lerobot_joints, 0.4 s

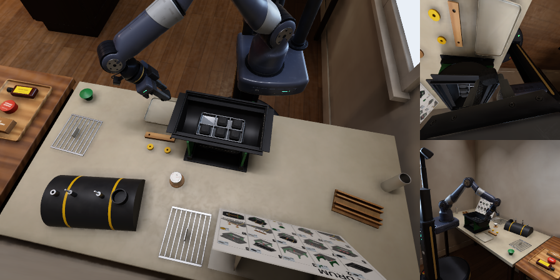R joints 63 52 65 5 95 8, 274 -386 956, -16 50 -85, -95 -30 0, 37. Torso joints 521. Base. Camera 818 -218 1630, -47 0 -88, -3 100 1
{"j1.pos": 63.4, "j2.pos": 52.1, "j3.pos": 64.5, "j4.pos": 4.9, "j5.pos": 94.7, "j6.pos": 8.0, "grip.pos": 34, "t1.pos": 520.9, "forward.pos": 0.0, "left.pos": 0.0, "turn_left.pos": 0.0}

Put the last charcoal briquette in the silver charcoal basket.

{"j1.pos": 55.9, "j2.pos": 45.4, "j3.pos": 68.6, "j4.pos": -0.6, "j5.pos": 98.1, "j6.pos": -1.1, "grip.pos": 0, "t1.pos": 520.9, "forward.pos": 0.1, "left.pos": 0.1, "turn_left.pos": 0.0}
